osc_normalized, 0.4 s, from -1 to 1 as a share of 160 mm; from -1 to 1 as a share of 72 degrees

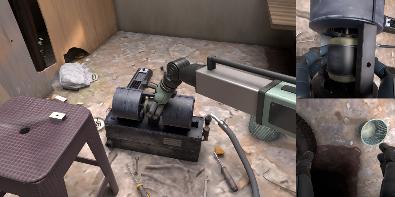R 654 106 410, 0 0 -100, 0 100 0, 126, tips 0 -75 146, 12 74 147, -12 74 147. L 453 741 220, 25 40 -88, 96 4 29, 60, tips 0 38 145, 12 -38 147, -12 -39 146. Camera -313 536 857, 77 23 -60, 27 -96 -1

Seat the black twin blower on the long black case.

[-0.001, 0.000, 0.002, 0.000, 0.000, 0.000, -1.00, 0.000, 0.000, 0.000, 0.000, 0.000, 0.000, 0.000, 0.000, 0.000, 0.003, 0.006, 0.023, 0.000, 0.000, 0.000, 0.15, 0.000, 0.270, 0.100, 0.000, -0.224, 0.061, 0.000, -0.224, 0.056]
